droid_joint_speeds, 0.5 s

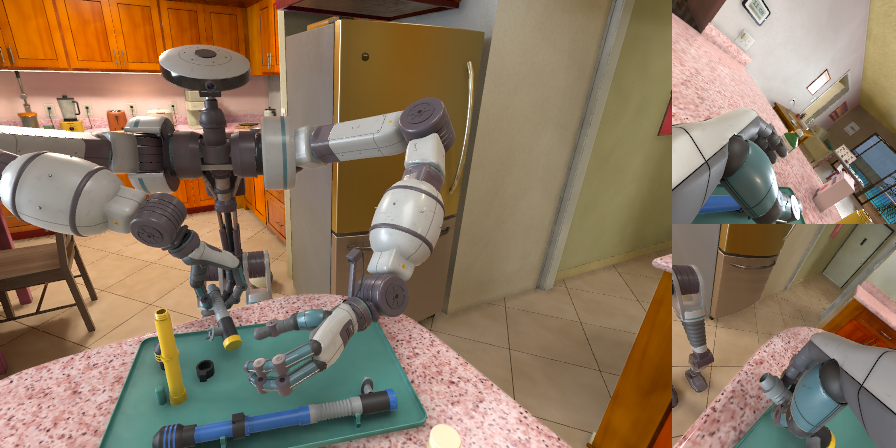R joints 119 36 -113 122 117 -47 -44, 448 23 91, 5 -8 -100, -42 90 -9, 20, tips 22 37 153, 29 77 154, 6 79 154. L joints -52 133 31 100 69 35 109, 723 133 167, -10 -97 -20, -99 10 1, 63, tips 22 -16 153, 30 -99 154, 6 -100 154. Torso joints 543. Camera 1204 165 585, -91 17 -38, 17 98 2

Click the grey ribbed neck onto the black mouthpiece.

[-0.03, -0.10, 0.00, -0.29, 0.45, 0.09, 0.78, 0.96, 0.000, 0.000, 0.000, 0.000, 0.000, 0.000, 0.000, 0.000, 0.000, -0.01, 0.00, 0.00, 0.00, 0.00, 0.00, 0.00, 0.46, 0.000, 0.000, 0.000, 0.000, 0.000, 0.000, 0.000, 0.000, 0.000, 0.001]
